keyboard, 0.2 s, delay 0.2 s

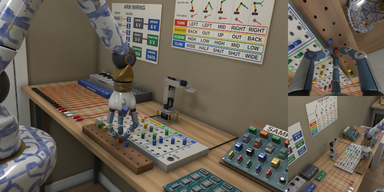R -50 383 810, 0 100 0, -94 0 35, 22, tips 0 -19 146, 17 10 147, -16 9 146. Base. Camera 415, 2 29 96, 100 -7 0

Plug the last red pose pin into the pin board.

> f7 x5 thumb 0 4 1 index -5 -3 0 middle 4 -3 1
